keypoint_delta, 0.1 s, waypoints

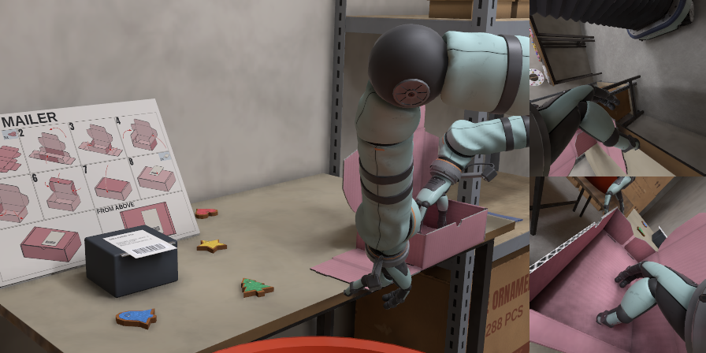R 338 457 1348, 0 100 0, -82 0 -57, 60, tips 12 3 104, 18 76 105, 4 74 105. L 177 470 1058, -49 71 50, -87 -37 -33, 66, tips 12 0 104, 18 -79 106, 3 -79 105. Base. Camera 471, 0 25 97, 100 -1 0

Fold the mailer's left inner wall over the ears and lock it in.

R501510500505499503498500498i500500500m500502501 L489508511497502496506503499t500500500i500500500m500500500 B499500500
